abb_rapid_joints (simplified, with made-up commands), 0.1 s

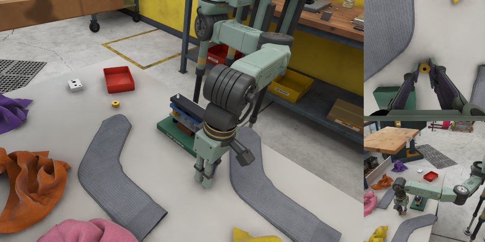R joints -79 98 84 65 85 98 -81, 670 455 20, 0 0 -100, 100 7 0, 22. Torso joints 540. Base. Camera 959 652 480, -52 -55 -66, -77 64 7
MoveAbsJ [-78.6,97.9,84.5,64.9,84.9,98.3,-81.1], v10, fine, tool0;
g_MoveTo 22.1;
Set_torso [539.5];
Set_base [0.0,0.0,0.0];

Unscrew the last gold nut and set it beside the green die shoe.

MoveAbsJ [-78.6,97.9,84.5,64.9,85.0,98.2,-81.2], v10, fine, tool0;
g_MoveTo 35.3;
Set_base [0.1,0.1,0.0];
